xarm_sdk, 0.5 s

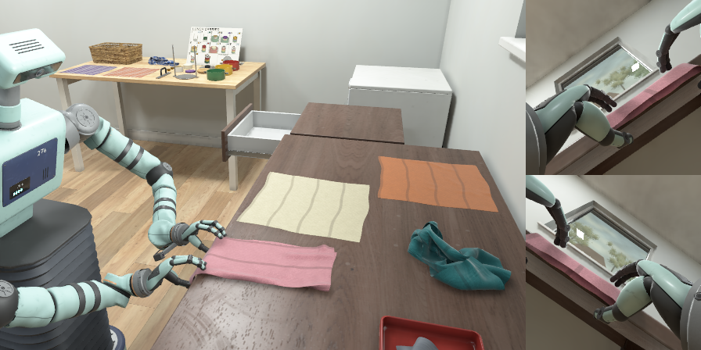R 632 -66 790, 91 28 -30, 31 0 95, 54, tips 13 6 104, 18 73 105, 4 72 105. L 629 63 789, 92 -24 -30, -31 0 -95, 53, tips 13 -6 105, 18 -72 105, 3 -72 106. Base. Camera 1004 -803 1437, -25 87 -43, 96 28 0
right.set_servo_cartesian([631.8, -66.2, 789.9, 107.5, -4.8, 105.4])
right.set_gripper_position(567)
right.move_thumb(12.6, 6.2, 104.3)
right.move_index(17.5, 72.7, 105.5)
right.move_middle(3.8, 72.5, 105.2)
left.set_servo_cartesian([628.6, 63.2, 789.4, -107.6, -4.5, -103.3])
left.set_gripper_position(564)
left.move_thumb(12.8, -6.4, 104.5)
left.move_index(17.8, -72.5, 105.4)
left.move_middle(3.4, -72.4, 105.5)
base.move(0.0, 0.0, 0.0)

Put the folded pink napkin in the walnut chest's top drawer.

right.set_servo_cartesian([626.4, -66.6, 795.9, 104.1, -3.8, 105.6])
right.set_gripper_position(383)
right.move_thumb(12.7, 14.8, 104.3)
right.move_index(17.5, 64.1, 105.5)
right.move_middle(3.8, 63.0, 105.3)
left.set_servo_cartesian([623.0, 64.0, 795.3, -104.1, -3.7, -103.6])
left.set_gripper_position(378)
left.move_thumb(12.9, -15.4, 104.6)
left.move_index(17.8, -63.1, 105.4)
left.move_middle(3.4, -61.9, 105.6)
